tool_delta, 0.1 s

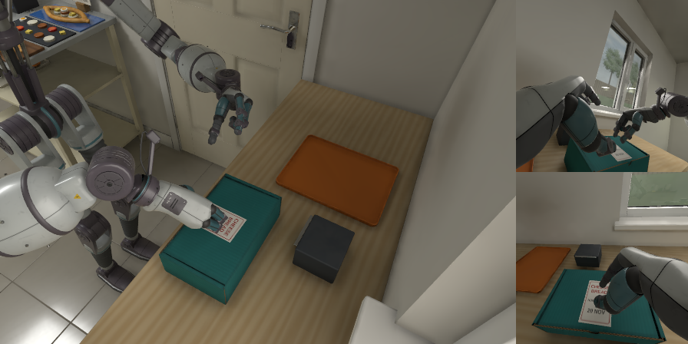R -89 647 463, 32 84 43, 79 2 -61, 10, tips 21 37 153, 23 80 155, 9 55 93. L -70 573 661, -23 32 -92, -66 65 39, 60, tips 22 -3 153, 21 -114 155, 9 -54 92. Base. Camera 783, 2 74 68, 100 -3 0

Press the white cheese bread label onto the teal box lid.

R487523459500500500514t500489500i499511500m500500500 L497493478500500500514t500511500i500491500m500500500 B500500500
